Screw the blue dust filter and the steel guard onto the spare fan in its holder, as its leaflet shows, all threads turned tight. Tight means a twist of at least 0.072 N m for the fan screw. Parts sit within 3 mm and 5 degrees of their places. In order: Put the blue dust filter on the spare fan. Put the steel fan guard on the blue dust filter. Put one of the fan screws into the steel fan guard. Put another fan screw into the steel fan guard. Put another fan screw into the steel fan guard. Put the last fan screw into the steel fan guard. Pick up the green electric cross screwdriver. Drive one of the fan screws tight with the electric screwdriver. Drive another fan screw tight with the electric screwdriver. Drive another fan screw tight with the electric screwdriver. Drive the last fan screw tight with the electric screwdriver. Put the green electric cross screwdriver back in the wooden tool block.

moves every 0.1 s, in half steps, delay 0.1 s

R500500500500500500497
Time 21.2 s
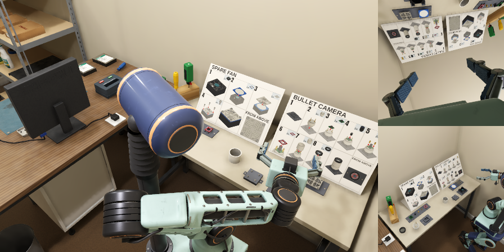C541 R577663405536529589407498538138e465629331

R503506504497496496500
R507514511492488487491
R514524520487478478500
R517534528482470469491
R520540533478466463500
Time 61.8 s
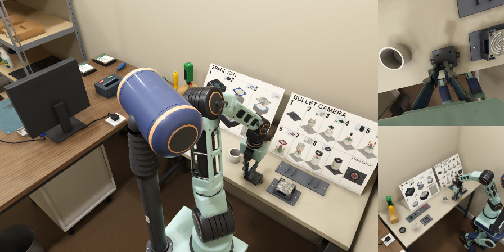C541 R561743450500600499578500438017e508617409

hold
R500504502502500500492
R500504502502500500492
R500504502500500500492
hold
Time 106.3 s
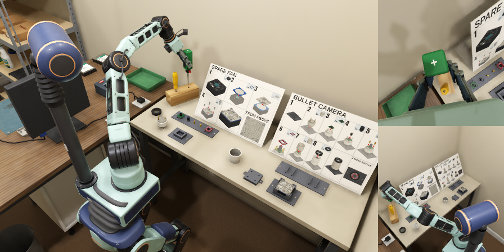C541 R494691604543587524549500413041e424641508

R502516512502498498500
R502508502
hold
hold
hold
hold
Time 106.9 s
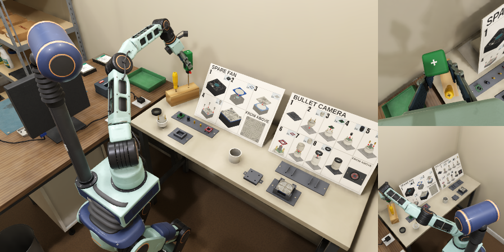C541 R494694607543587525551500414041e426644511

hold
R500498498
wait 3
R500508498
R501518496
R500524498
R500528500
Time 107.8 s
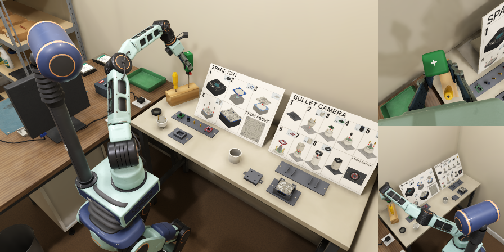C541 R494697607543587525551500414041e425644511

R500542500
R500552500
R500548500
R500538498
R500524498
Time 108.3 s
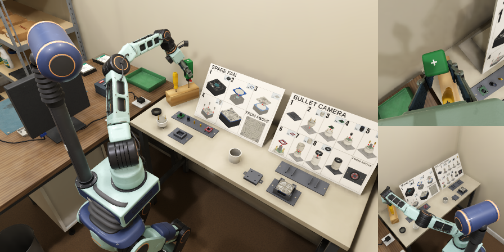C541 R494708607543587525551500414041e422646512

R500516500
hold
hold
hold
R500500500502500500523
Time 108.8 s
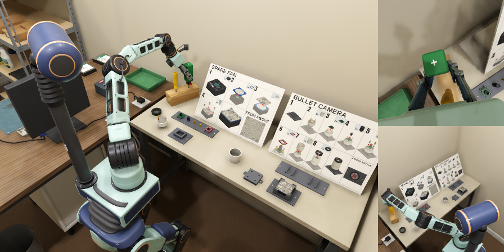C541 R494713607543587525551500414041e422647512

hold
R498502500
hold
R498498498
R493484495
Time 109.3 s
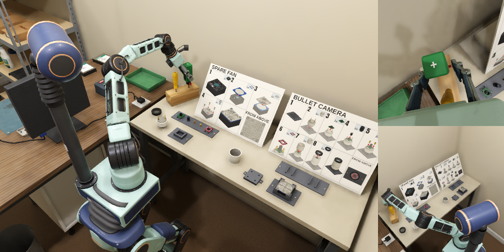C541 R494713607543587526551501414064e421647512

R485470490
R477456487e482482486
R474446485498500500500e480480481
R472442482e483478478
R472442482
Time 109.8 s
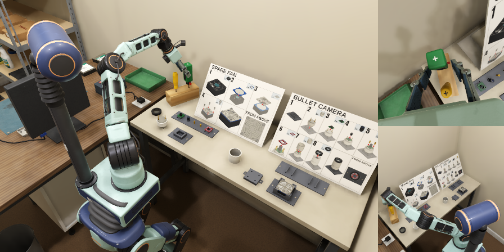C541 R489703604543587526551501414064e418642508

R472442482
R472444482
R476452485498500498500
R483464490
R491482495
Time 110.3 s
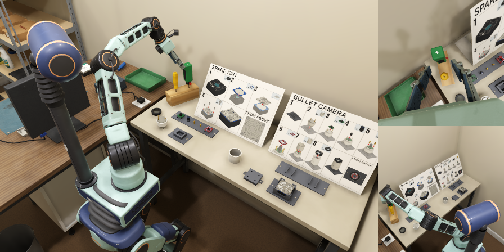C541 R482688599543587526551500414064e414636502

hold
hold
hold
hold
hold
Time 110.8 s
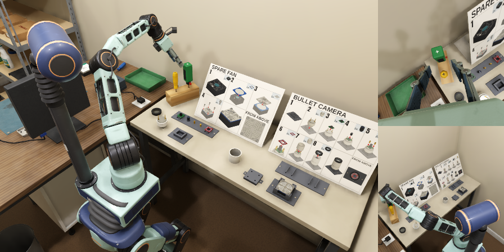C541 R481686598543586525551500414064e414635501

hold
hold
hold
hold
hold
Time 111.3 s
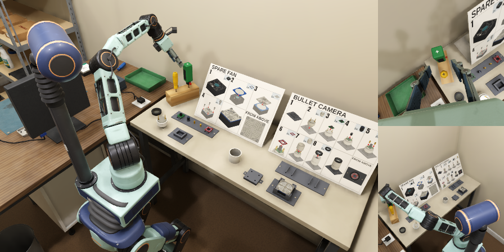C541 R481686598543586525551500414064e414635501

done
